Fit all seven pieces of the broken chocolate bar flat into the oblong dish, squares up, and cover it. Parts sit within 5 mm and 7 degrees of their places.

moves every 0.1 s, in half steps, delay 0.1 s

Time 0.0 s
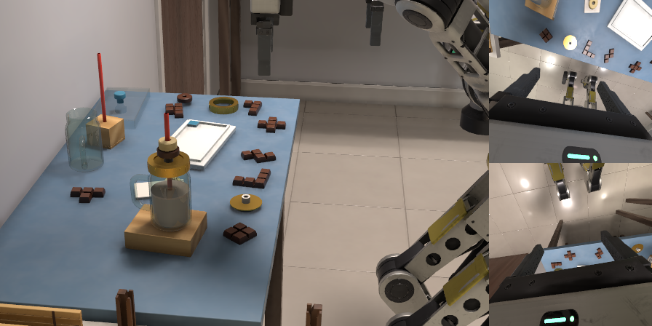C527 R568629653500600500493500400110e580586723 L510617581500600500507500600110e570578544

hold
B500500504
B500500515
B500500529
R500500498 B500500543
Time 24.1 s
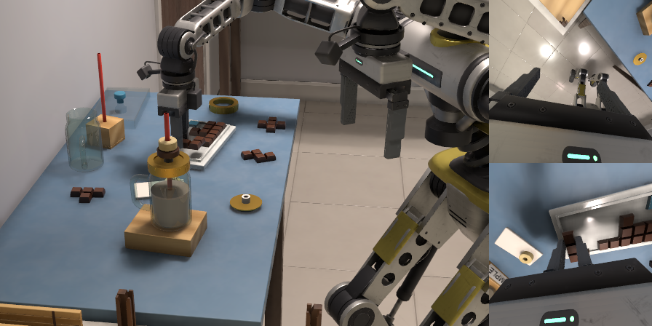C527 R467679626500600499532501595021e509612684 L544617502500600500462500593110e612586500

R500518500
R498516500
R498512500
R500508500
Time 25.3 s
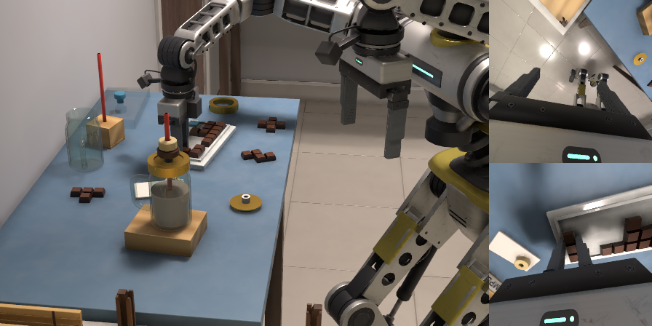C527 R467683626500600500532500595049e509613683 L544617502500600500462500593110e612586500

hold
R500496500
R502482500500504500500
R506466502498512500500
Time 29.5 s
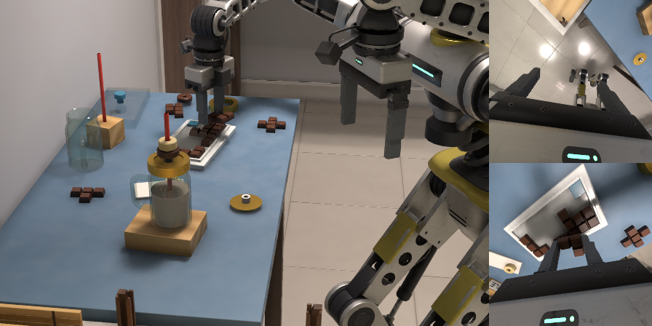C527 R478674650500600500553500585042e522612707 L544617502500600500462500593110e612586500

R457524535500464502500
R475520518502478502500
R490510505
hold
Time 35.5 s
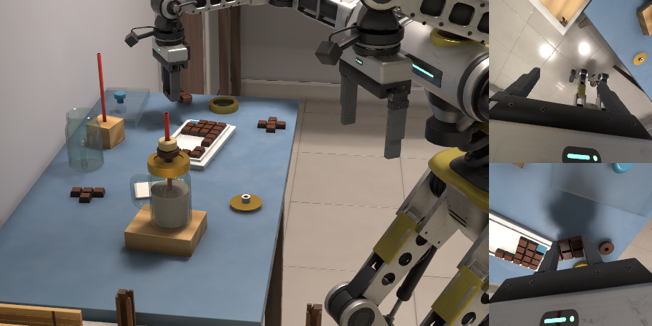C527 R460673676500600500449500586042e523617711 L544617502500600500462500593110e612586500

R523500406500446498500
R523502406500446498500
R523506406500444500500e475484460
R521510408498444500500e475488458
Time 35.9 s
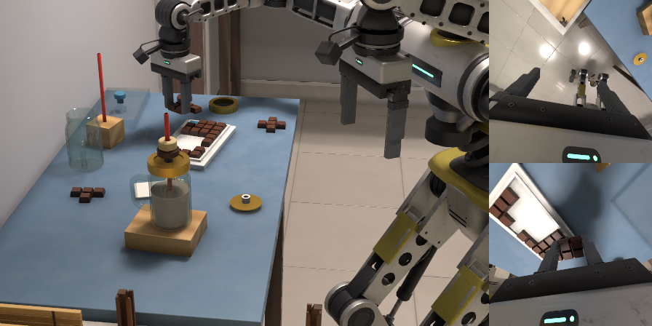C527 R465674655500600501418500558042e518615703 L544617502500600500462500593110e612586500

R518516424498452500500
R512526451500466500500
R506522473500480500500
hold
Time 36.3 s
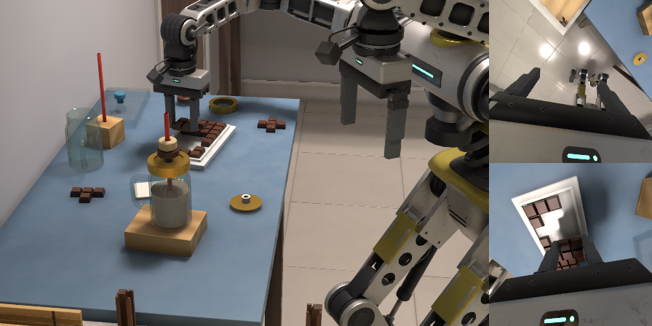C527 R468678643500600500406500533042e514615697 L544617502500600500462500593110e612586500

hold
hold
R500500500500500500500
R500502500
R498508502
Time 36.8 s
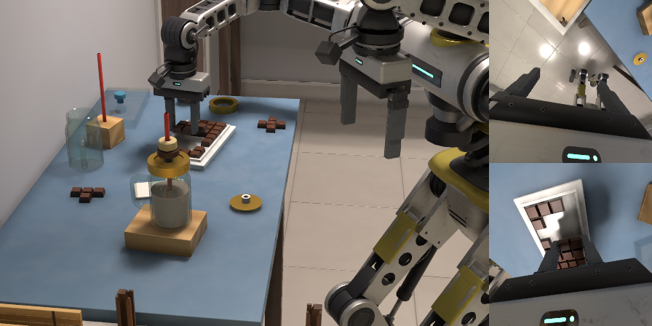C527 R468679642500600500405500532042e514615697 L544617502500600500462500593110e612586500

R498514502500498500500
R498516502
R500514500
R500512500
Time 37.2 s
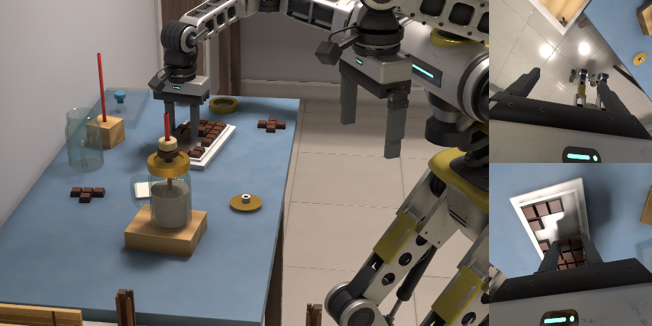C527 R467682643500600500405500532042e514616697 L544617502500600500462500593110e612586500

R500508500
R500506500
R500504500
hold
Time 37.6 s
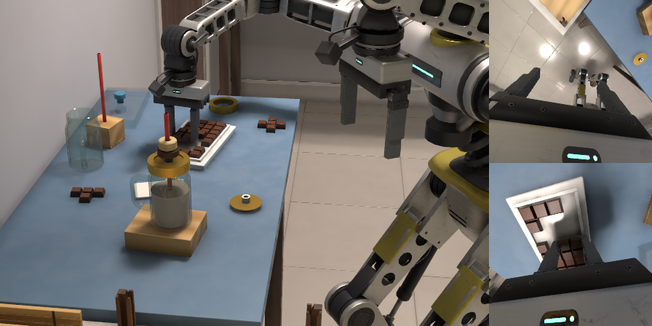C527 R468683643500600500405500532042e513617697 L544617502500600500462500593110e612586500

hold
R500500500500500500514
hold
hold
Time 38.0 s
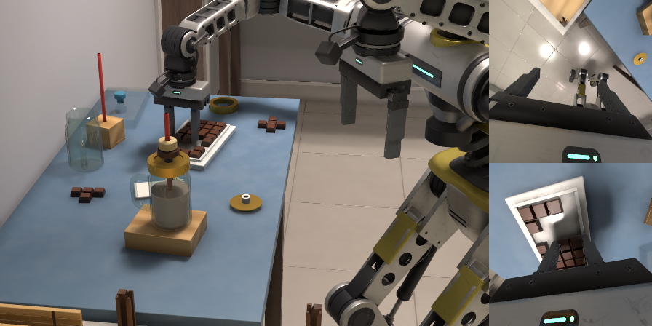C527 R468684643500600500405500532056e513617697 L544617502500600500462500593110e612586500

hold
R500496500
R500480500
R506464504
R536460519500496500500
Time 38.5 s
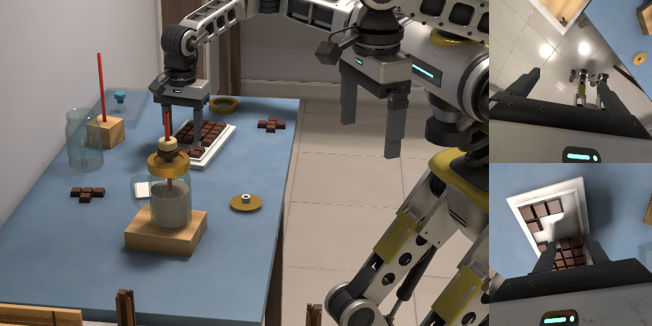C527 R468681643500600500405500532056e514616698 L544617502500600500462500593110e612586500

R565464535500492500500
R581478544500490500500
R588492548500490500500
R590500547500490498500e559520570
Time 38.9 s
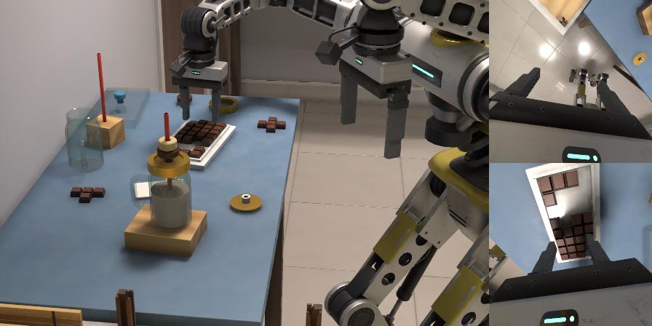C527 R482674651500600500403500526056e524617712 L544617502500600500462500593110e612586500

R590500547500490498500e563526565
R592502547500490498500e567536561
R590504547500492500500e570542555
R588514548502492500500
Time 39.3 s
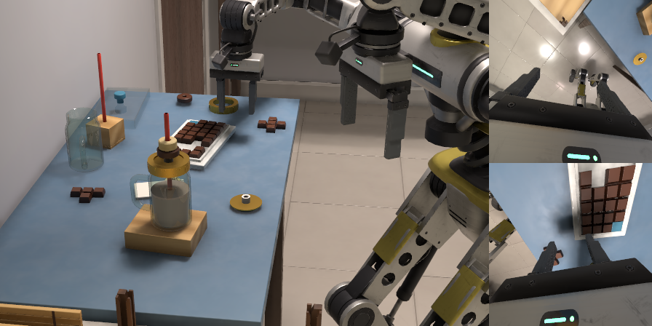C527 R502674661499600499402500519056e539625726 L544617502500600500462500593110e612586500

R581526542502490498500
R556534530500492498500
R529536516500496498500
R510524505
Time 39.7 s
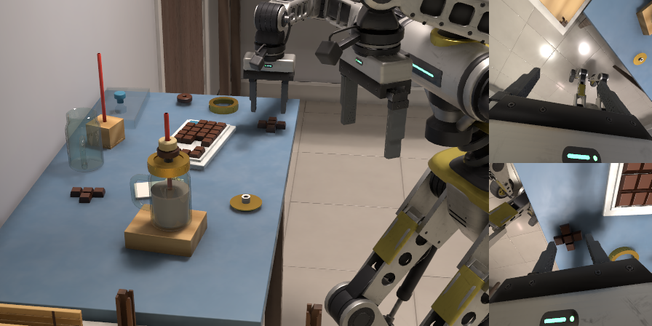C527 R516680669499600499401499513056e551633732 L544617502500600500462500593110e612586500

hold
hold
hold
R500500500500498500522
R500504500
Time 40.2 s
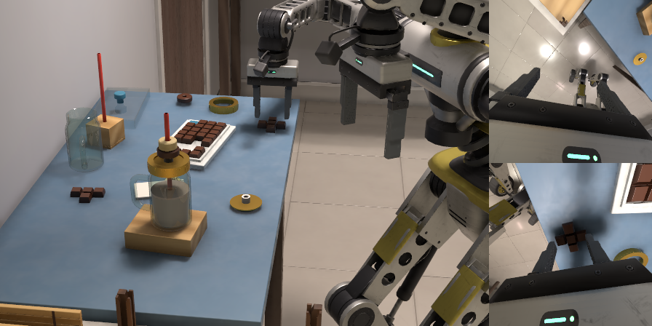C527 R517682669500600500401500513056e551633732 L544617502500600500462500593110e612586500

R500512500
R500520500
R500522502
R500520502
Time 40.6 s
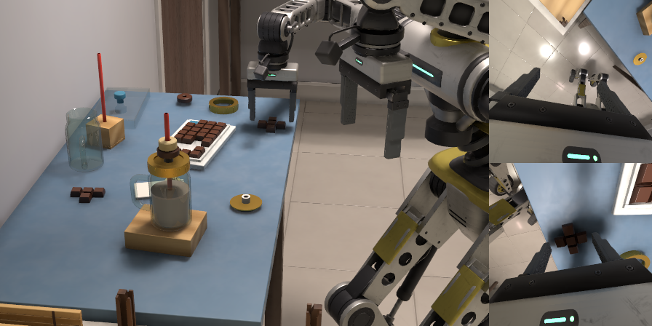C527 R517685669500600500401500512078e552633732 L544617502500600500462500593110e612586500

R498514500
R498508500
R500504500
hold
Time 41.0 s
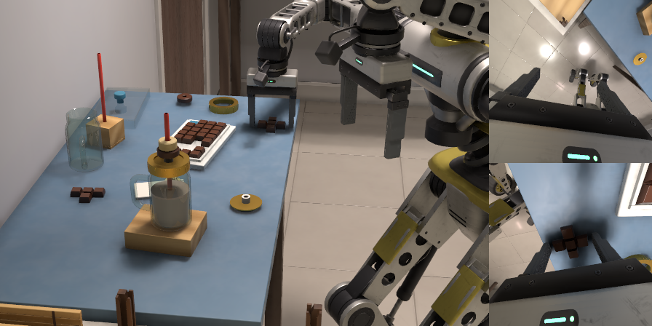C527 R517688669500600500401500512078e552633732 L544617502500600500462500593110e612586500

hold
hold
R500500500500500500483
hold
hold
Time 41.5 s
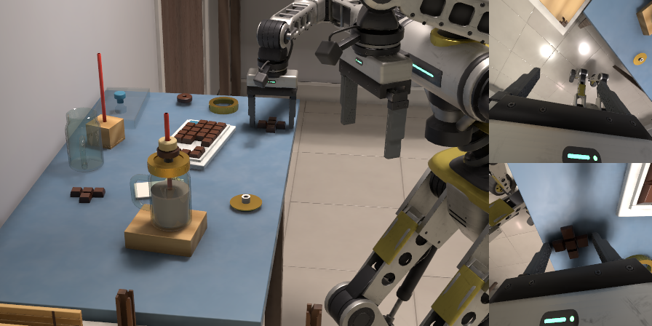C527 R517688669500600500401500512065e552633732 L544617502500600500462500593110e612586500

hold
R500488500
R500470500
R489450491500502500500
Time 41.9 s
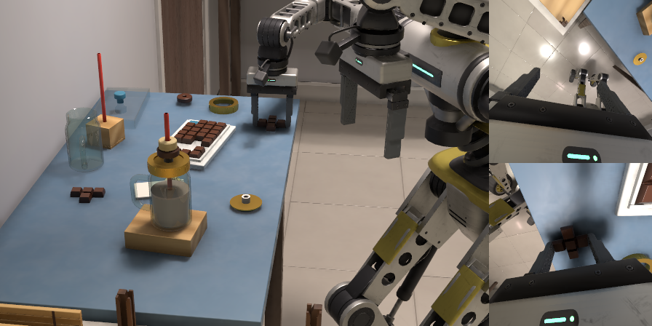C527 R517685669500600500401500512064e552633732 L544617502500600500462500593110e612586500

R468436474502506500500
R447442458502510500500
R432466445500510500500
R423486440500510500500e424442444
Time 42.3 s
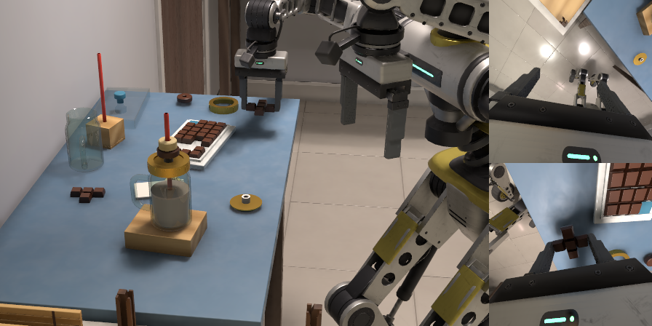C527 R506674661500600500402500518064e538624725 L544617502500600500462500593110e612586500

R421496436500510500500
R419498436498510502500
R419502436498508500500
R419504438500508500500
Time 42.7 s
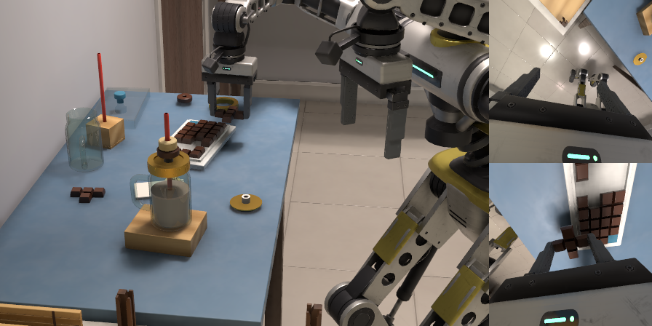C527 R489673647501600500403501525064e523615710 L544617502500600500462500593110e612586500

R419510436500510502500
R434520447498508502500
R457528467498506502500
R477524486500504502500
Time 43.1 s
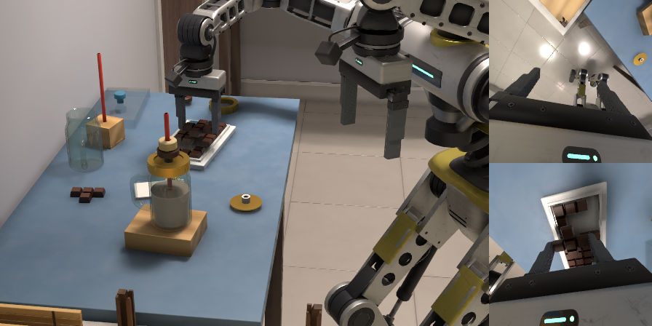C527 R475677636500600500405500531064e513614696 L544617502500600500462500593110e612586500

R492514495e495498490
R498504500
hold
hold
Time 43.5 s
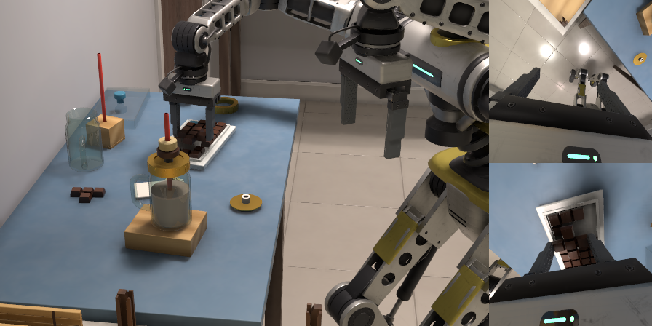C527 R473679635500600500405500532064e513614694 L544617502500600500462500593110e612586500

hold
R500508500
R500516500
R500518500
R500514500
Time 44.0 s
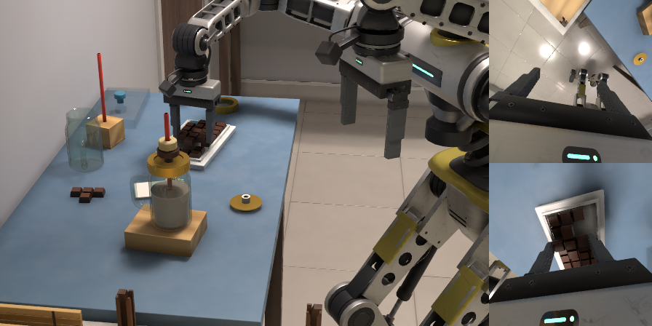C527 R473681635500600500405500532064e513615694 L544617502500600500462500593110e612586500

R500510500
R500508500
R500506500
R500504500
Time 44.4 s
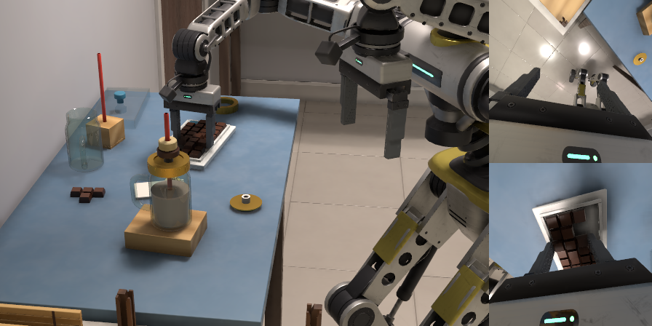C527 R473683635500600500405500532064e512616694 L544617502500600500462500593110e612586500

hold
hold
hold
R500500500500500498506
hold
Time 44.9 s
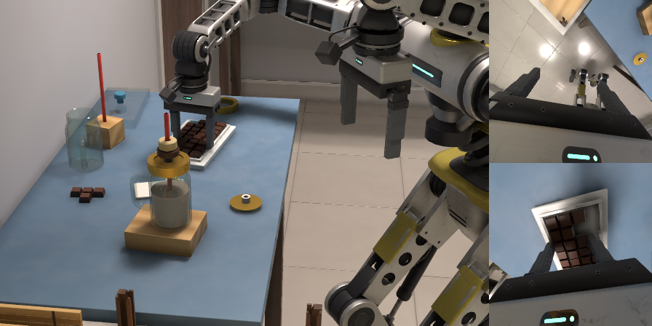C527 R473683635500600500405500532064e512616694 L544617502500600500462500593110e612586500

hold
hold
R500490500
R500474500
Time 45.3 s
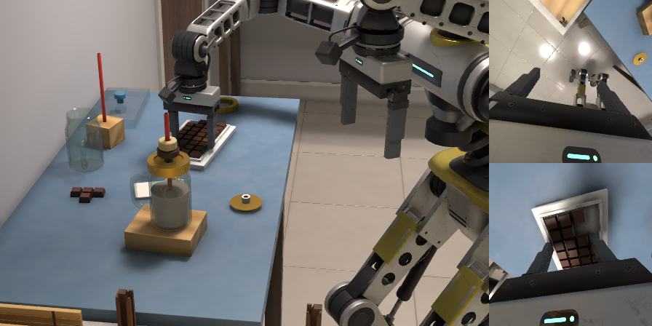C527 R473683635501600500405501532070e512616694 L544617502500600500462500593110e612586500

R504450502
R512426505
R531428512
R556452524
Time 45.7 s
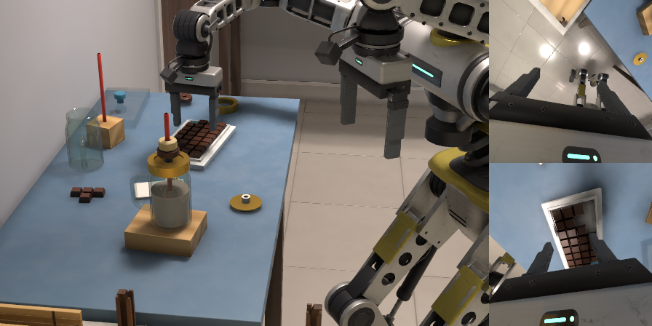C527 R477669636500600500405500532070e515611697 L544617502500600500462500593110e612586500

R562482527500500500500e529496546
R548506521e523500534
R527514510
R510508503
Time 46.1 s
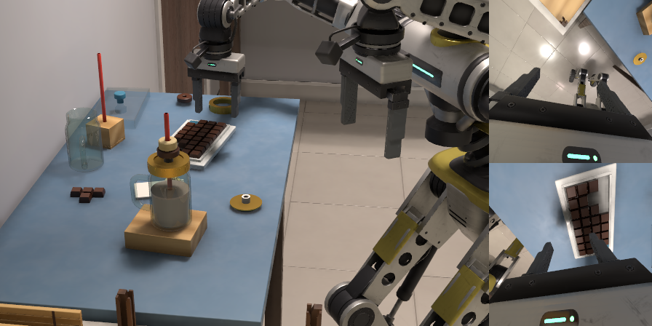C527 R487668640500600500405500532070e520611705 L544617502500600500462500593110e612586500

hold
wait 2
B508500500
B523500500
B539500500
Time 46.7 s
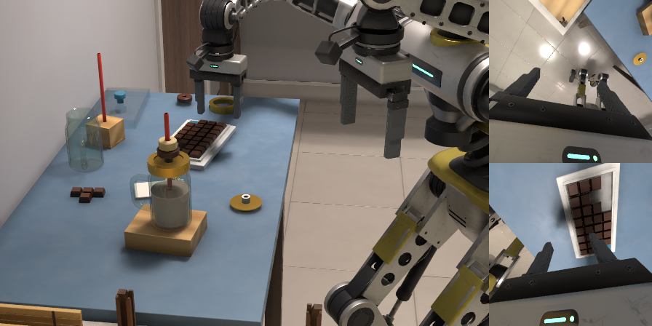C527 R486668640500600500405500532070e516611703 L542617502500600500462500593110e608586499

B549500500
B553500500
B551500500
B543500500
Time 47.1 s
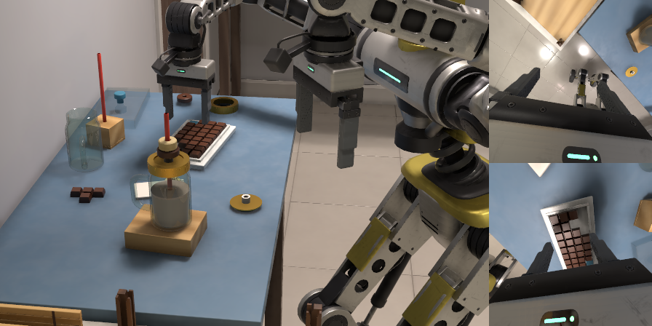C527 R465668632500600500405500532070e495611695 L522617493500600500462500593110e587586490

B530500501
B514500501
hold
hold
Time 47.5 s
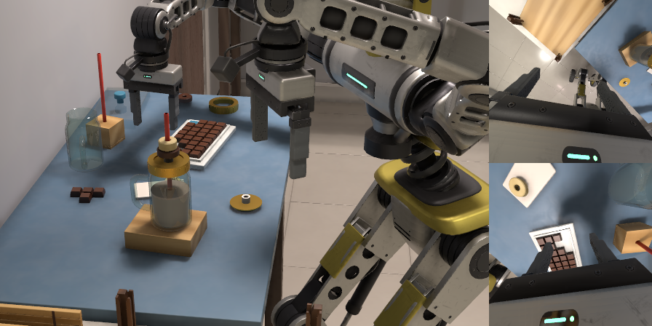C527 R455669627501600500405500532070e487611692 L511618489500600500462500593110e580586487

hold
hold
hold
hold
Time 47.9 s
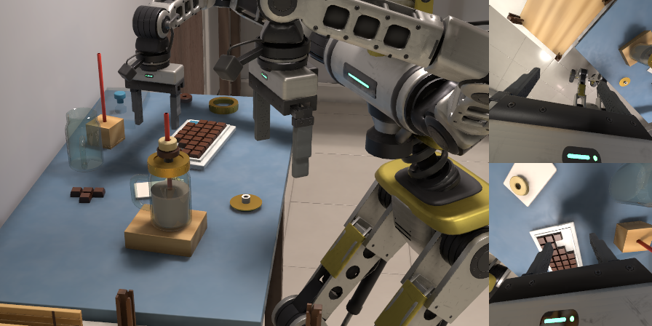C527 R455668627500600500405500531070e488611692 L512617489500600500462500593110e580586487

R493486490500498500464
R482474475500494500500
R464476451500492500500
R447484430500490500500
R440492418500488500500
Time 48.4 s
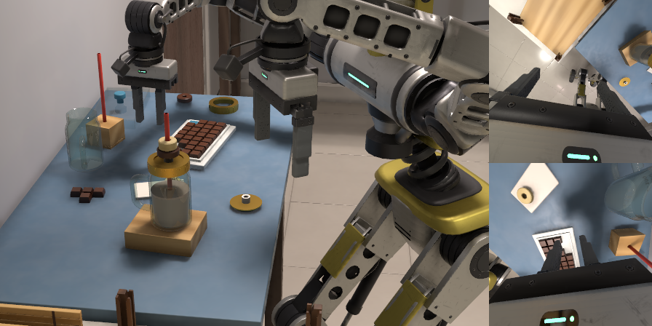C527 R450664620500600500404500527034e482608681 L512617489500600500462500593110e580586487

R440496418500488502500
R440500418500488502500
R438504418498486500500
R440516420498486500500
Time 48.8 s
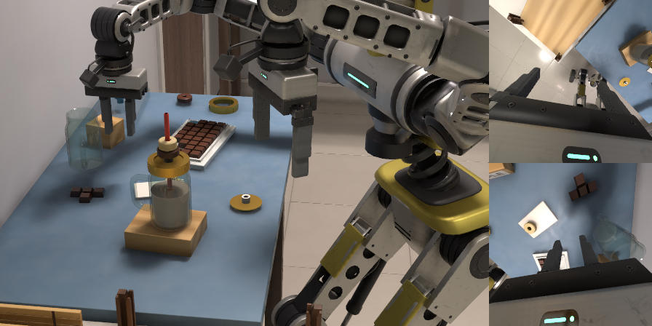C527 R436663602501600500402500518034e475609659 L512617489500600500462500593110e580586487

R444532426500488502500
R456558441500488502500
R467578458500488502500
R478572480500492502500
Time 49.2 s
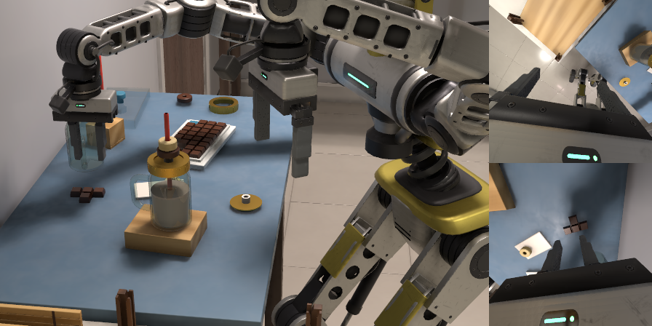C527 R426673587501600500400501508034e474618639 L512617489500600500462500593110e580586487

R491552493500494502500
R498526498
hold
hold
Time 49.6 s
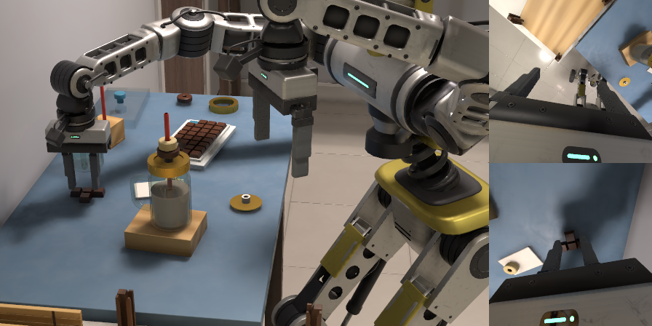C527 R424682585500600500400500505034e473621637 L512617489500600500462500593110e580586487

hold
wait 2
R500512500500498500500
R502522498
R502526498
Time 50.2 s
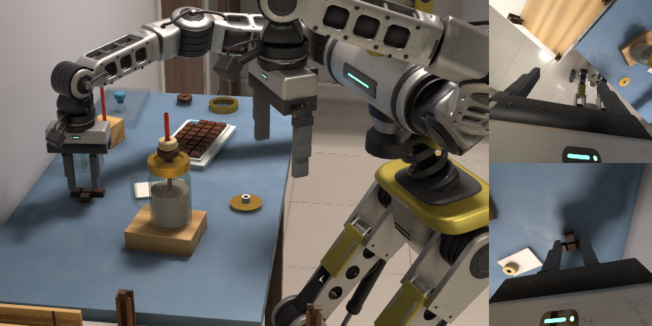C527 R424684585500600500400500504034e473622637 L512617489500600500462500593110e580586487

R500520498
R500514500
R500508500
hold
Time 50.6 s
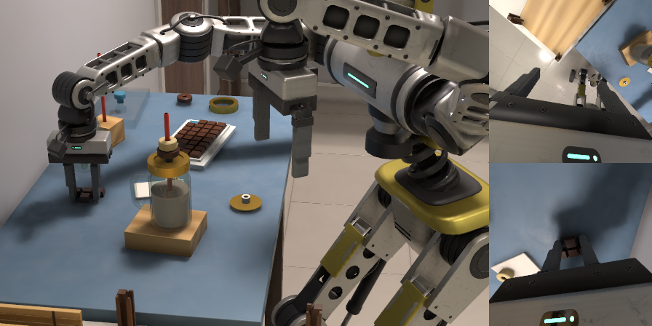C527 R424687585500600500400500504034e473624637 L512617489500600500462500593110e580586487

R500502500
hold
hold
R500500500498500500483
hold
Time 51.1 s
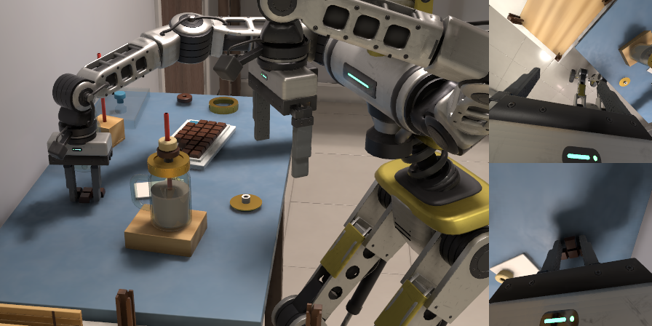C527 R424688585500600500400500504033e473624637 L512617489500600500462500593110e580586487

R500500500500500500500
hold
R500496500
R500480500500498500500
